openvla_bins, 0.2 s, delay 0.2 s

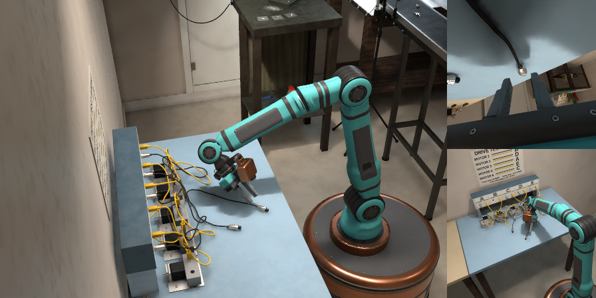R 102 173 1848, 67 74 6, 51 -52 68, 31. Base. Camera 1283, -4 -81 -59

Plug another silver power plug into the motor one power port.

136 136 129 127 127 126 73 128 128 128
